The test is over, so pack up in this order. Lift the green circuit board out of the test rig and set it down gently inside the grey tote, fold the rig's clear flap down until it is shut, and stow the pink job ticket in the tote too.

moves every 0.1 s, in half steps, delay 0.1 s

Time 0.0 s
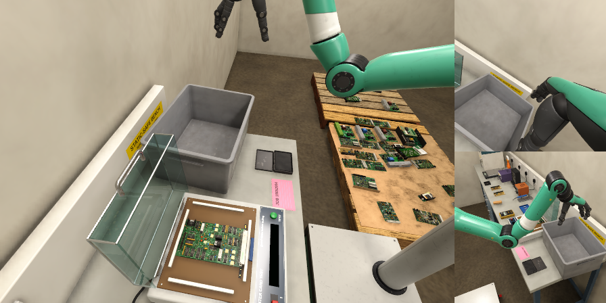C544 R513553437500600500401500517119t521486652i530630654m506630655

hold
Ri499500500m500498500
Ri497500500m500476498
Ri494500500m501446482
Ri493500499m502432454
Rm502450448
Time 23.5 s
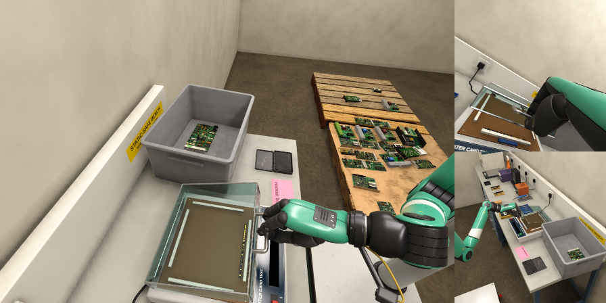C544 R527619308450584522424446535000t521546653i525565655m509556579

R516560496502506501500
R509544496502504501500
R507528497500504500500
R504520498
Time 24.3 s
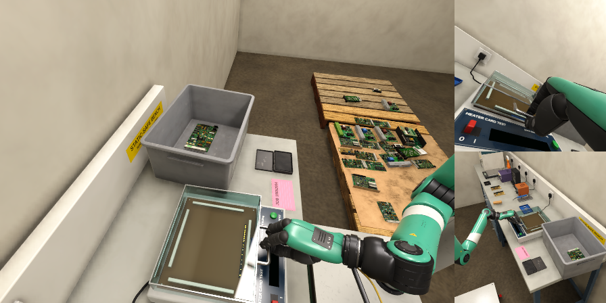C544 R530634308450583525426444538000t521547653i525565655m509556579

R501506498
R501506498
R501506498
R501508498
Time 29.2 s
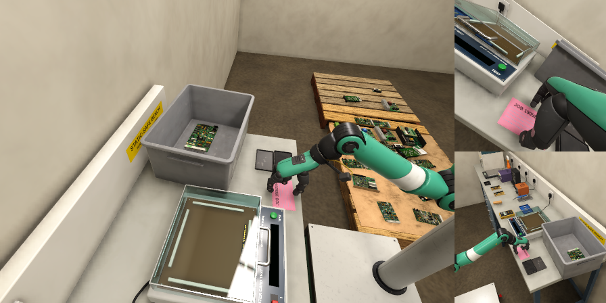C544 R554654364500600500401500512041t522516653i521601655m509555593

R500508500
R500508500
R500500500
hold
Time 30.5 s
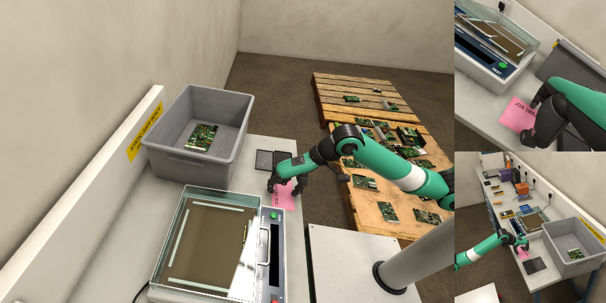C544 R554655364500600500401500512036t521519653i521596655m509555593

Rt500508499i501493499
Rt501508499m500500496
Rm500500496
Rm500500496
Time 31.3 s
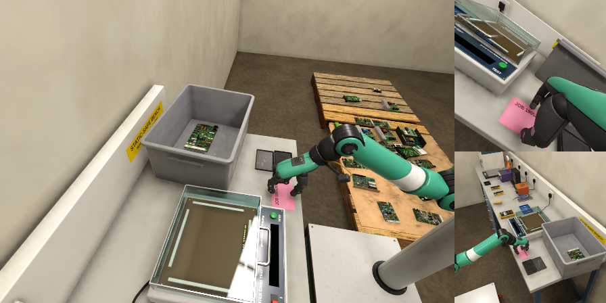C544 R554655364500600500401500512031t521522653i522594654m509554583

R501490498
R500480500
R499470502m500501498
R500456500
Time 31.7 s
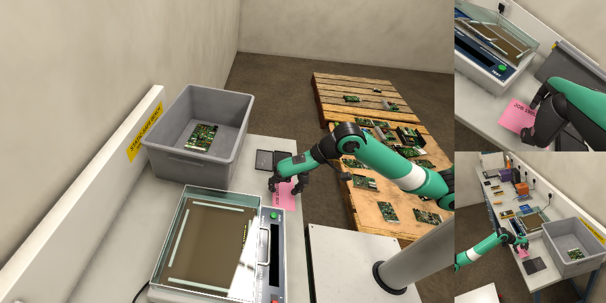C544 R554652364500600500401500512030t522523653i522594654m509554580

R500450500
R500466500
hold
hold
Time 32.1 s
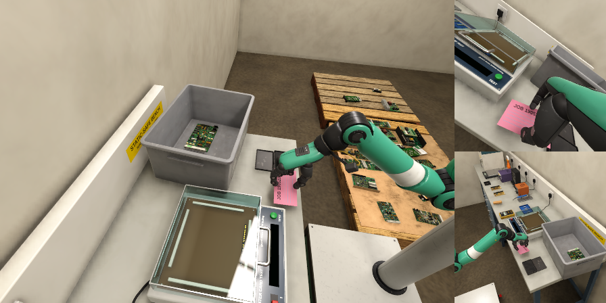C544 R555644364500600500401500512030t522524653i522593654m509555579

hold
R495486504501500503500
R491468506502500508500
R487446511503502514500
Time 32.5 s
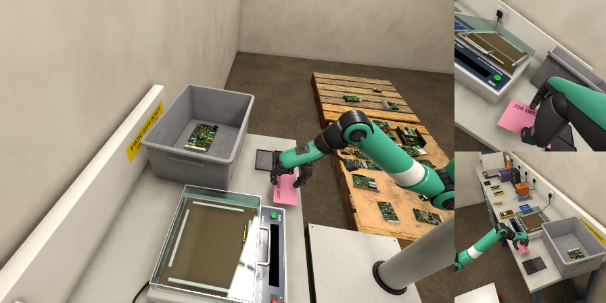C544 R554642365498600500401498512030t522524653i522593654m509555579

R483428513503504518500
R476414516503504523500
R475406518503504525500
R474404519504504524500
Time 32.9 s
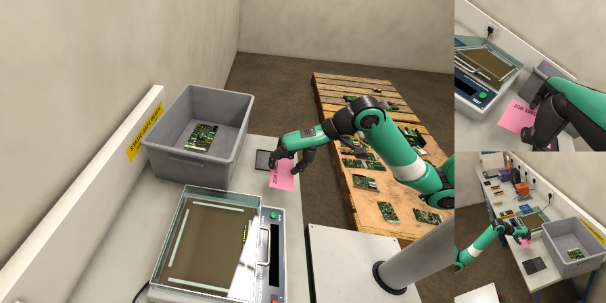C544 R549626368483599503403483514030t522524653i522593654m509555579

R470404522504504524500
R464408525504504524500
R456414530504506521500
R445426537502506515500
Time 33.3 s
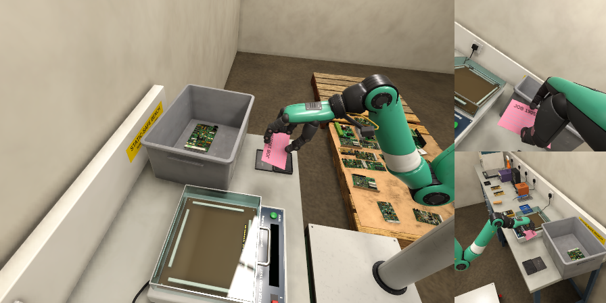C544 R541605373466594506408465516030t522524653i522593654m509555579

R434438544504506509500
R423458549502504501500
R416478554497504493500
R411488558490504489500
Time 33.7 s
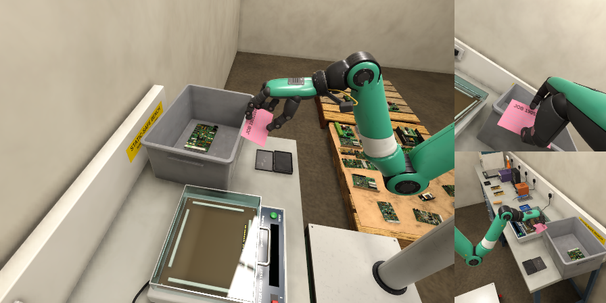C544 R525593383463592508410462520030t522524653i522593654m509555579

R410492560487502487500
R409498562484500483500
R409500562481500481500
R409504562478500482500
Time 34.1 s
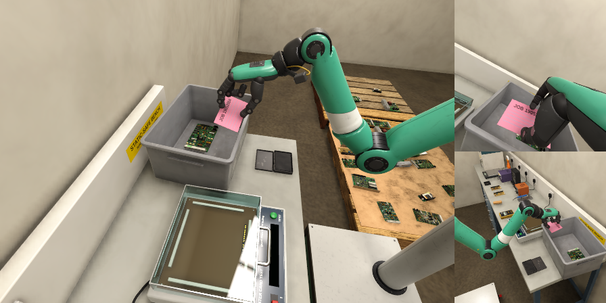C544 R505592396475597498406476524030t522524653i522593654m509555579

R410510560478500482500
R413528550480500483500
R419544537482500484500
R433564518486500489500
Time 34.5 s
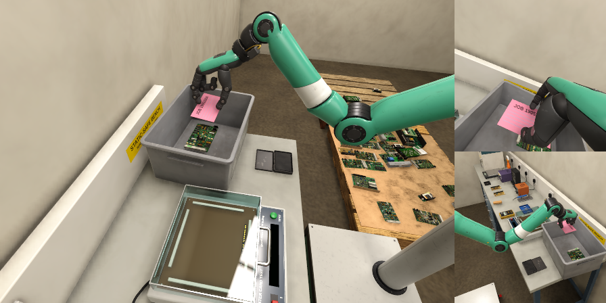C544 R486596407490598482404494526030t522524653i522593654m509555579

R450578502491500495500
R464586485
R476588478
R482592472
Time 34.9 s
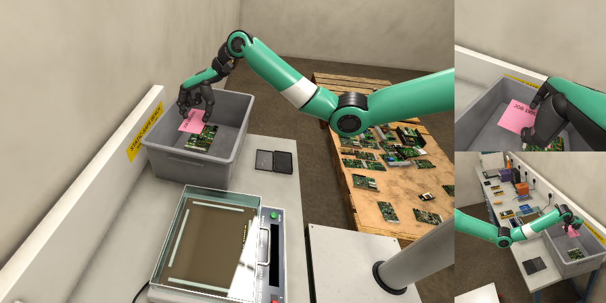C544 R476612407495597476403501526030t522524653i522593654m509555579

R482590472
R482590472
R482590472
R483590471500500500500
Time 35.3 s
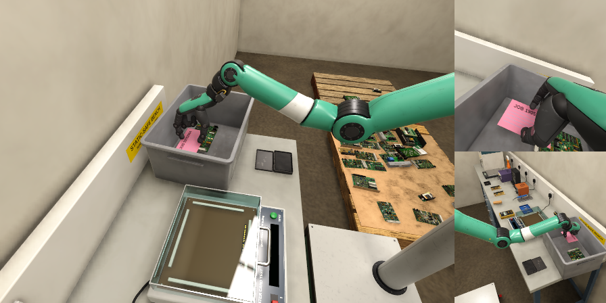C544 R472631401494597477403500526030t522524653i522593654m509555579

R483586474
R487578478
R492566483
R496548491
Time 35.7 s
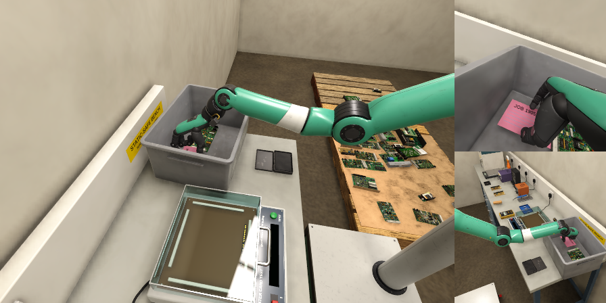C544 R468650396495597477403501526030t522524653i522593654m509555579

R499530497
R501516498
hold
hold
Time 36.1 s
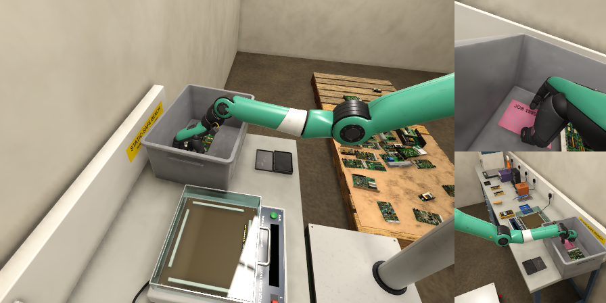C544 R468654395494597477403501526030t522524653i522593654m509555579

hold
Rt500503500m500500501
Rt499498500i500502500m500499506
Rt499492501i499507501m500500507
Rt499490501i499509501m500497510
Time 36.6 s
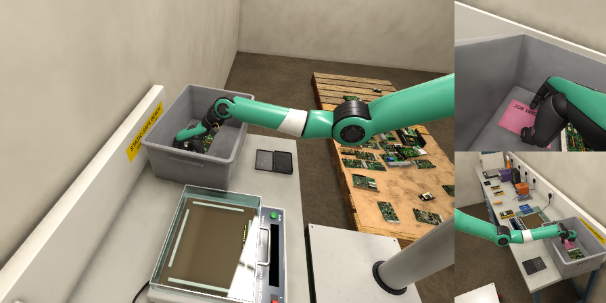C544 R468654395494597477403500526031t522523653i522594654m509554582

Rt500492500m500500509
Ri500503500m500500507
hold
hold
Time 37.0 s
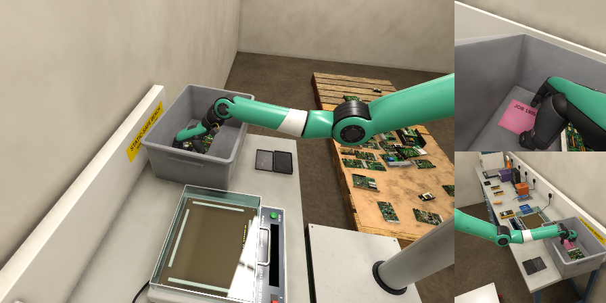C544 R468654395494597477403500526043t522514653i521602655m509554592

R500492500
R500478500
R501460503
R500440504
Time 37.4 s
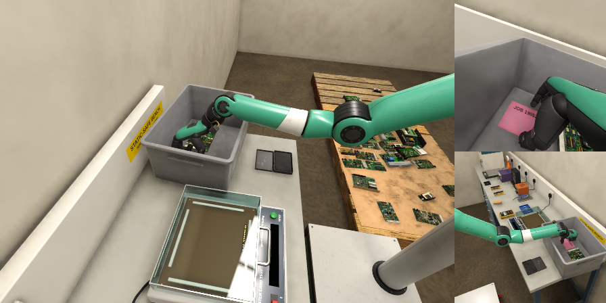C544 R468651395494597477403500526044t522514653i521602655m509554593

R501420505501500503500
R502406508
R504402509502500501500
R503400511503500502500
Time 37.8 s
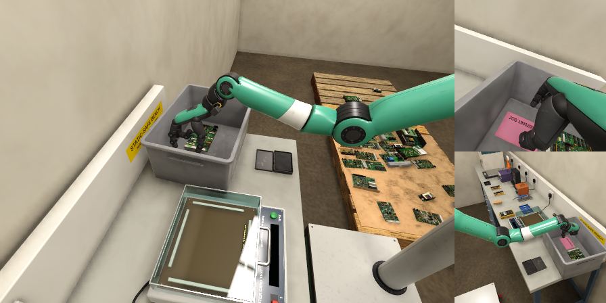C544 R469633397492597478403498526044t522514653i521602655m509554593

R509400508504500505500
R517400503506500506500
R528406496508500507500
R538408488512502512500
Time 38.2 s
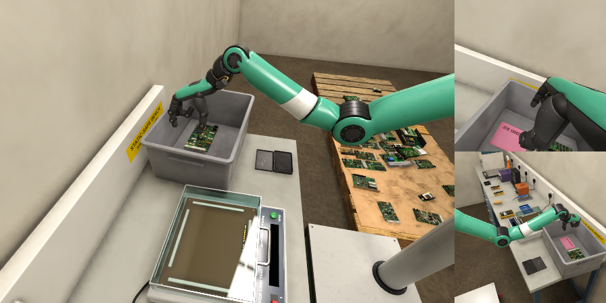C544 R471611398488598482404493526044t522514653i521602655m509554593

R552416480514502516500
R560424474516502519500
R567432470518502520500
R574436467520502521500
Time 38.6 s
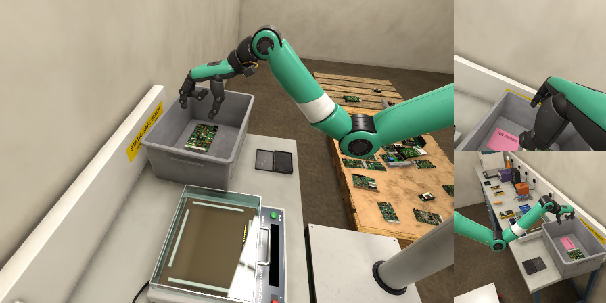C544 R485591394472596495407474526044t522514653i521602655m509554593

R571442468521502520500
R562450472517502518500
R547462477513500513500
R531474484509500508500
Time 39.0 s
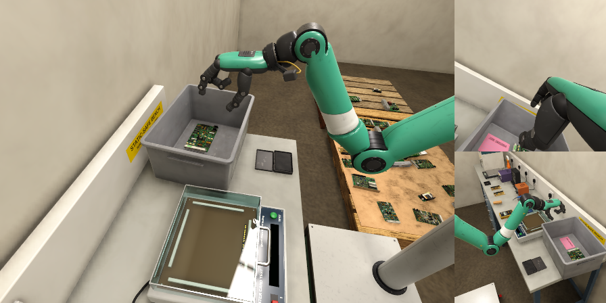C544 R497580389459591507412458524044t522514653i521602655m509554593

R517486492504500505500
R507494497
hold
hold
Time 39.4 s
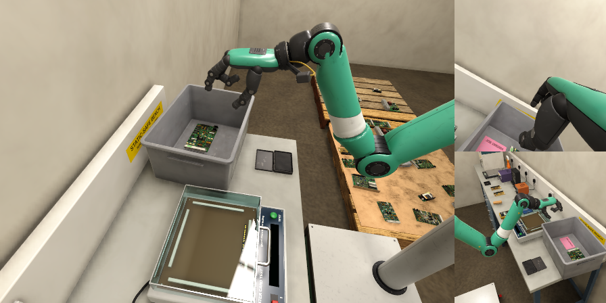C544 R500577388456589510414455522044t522514653i521602655m509554593

hold
hold
hold
hold
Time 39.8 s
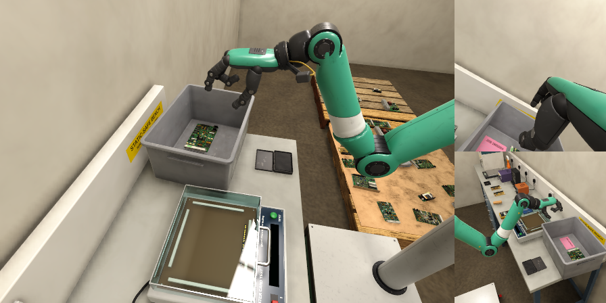C544 R500577388456589510414455522044t522514653i521602655m509554593

hold
hold
hold
hold
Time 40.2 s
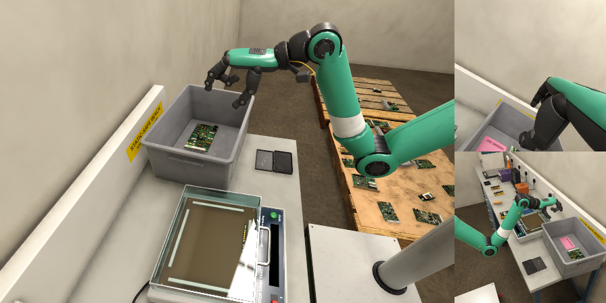C544 R500577388456589510413455522044t522514653i521602655m509554593

done
